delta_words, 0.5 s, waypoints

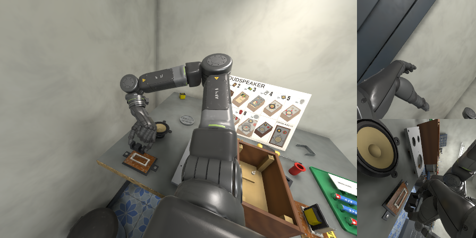R -99 359 286, -27 75 -61, 93 4 -36, 33, tips 15 13 125, 15 78 125, 6 45 63, -10 43 56, -22 42 51. L -418 148 -81, 21 7 98, 92 34 -22, 96, tips 15 12 123, 21 -106 124, 4 -106 125, -13 -107 122, -28 -104 102. Base. Head -68 35. Camera 437, 8 61 79, 99 -13 0

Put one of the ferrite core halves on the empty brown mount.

R right 3 down 21 near 9 tipnear 4 cw 1 tipright 1 close 15t502527495i503473494m500500500r500500500l500500500 L right 0 tipaway 0
